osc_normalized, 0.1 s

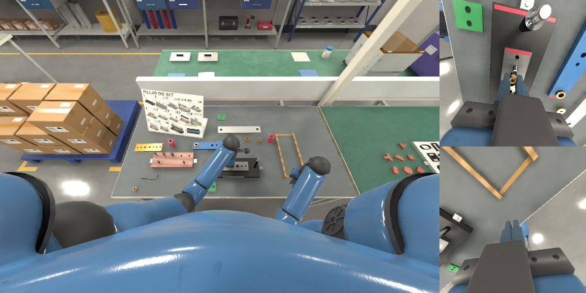R 317 -382 98, 1 0 -100, -57 -82 0, 5. L 427 -50 73, -1 0 -100, 100 0 -1, 15. Base. Head 0 60. Camera 97 0 848, 50 0 -87, 0 -100 0

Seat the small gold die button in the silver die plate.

[0.000, 0.000, 0.000, 0.000, 0.000, 0.000, 0.84, 0.006, -0.006, -0.019, 0.000, 0.000, 0.000, 1.00, 0.000, 0.000, 0.000, 0.000, 0.000]
